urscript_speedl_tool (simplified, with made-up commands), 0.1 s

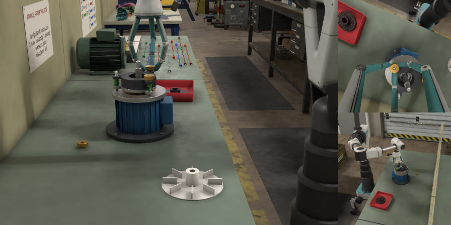R -58 285 1250, 0 100 0, -13 0 -99, 27, tips 0 -20 200, 17 10 199, -17 10 200. Base. Camera 466, 0 32 95, 100 1 0

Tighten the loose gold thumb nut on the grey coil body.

speedl(in_tool([-0.004, -0.006, -0.001, 0.04, -0.01, -2.13]), a=5)
rq_move(207)
set_thumb([0.000, -0.038, 0.004])
set_index([0.036, 0.021, -0.001])
set_middle([-0.033, 0.018, 0.003])
set_base([0.000, 0.000, 0.00])
